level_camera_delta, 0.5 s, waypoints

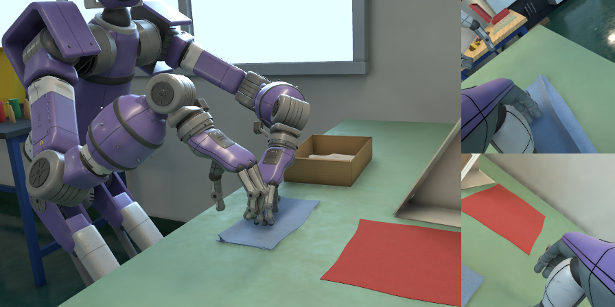R -12 315 806, 0 100 -1, 86 -1 -51, 53, tips 15 13 125, 21 80 125, 4 80 125, -12 81 122. L 45 410 997, -1 100 0, 52 0 86, 56, tips 15 -11 125, 21 -82 125, 4 -82 125, -13 -83 122. Base. Camera 1228, -2 27 96, 100 8 0

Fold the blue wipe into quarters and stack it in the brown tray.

R500500500500500500499t500500500i500500500m500499500 L500508500500500500501t500500500i500500500m500499501r500501500 B500500500
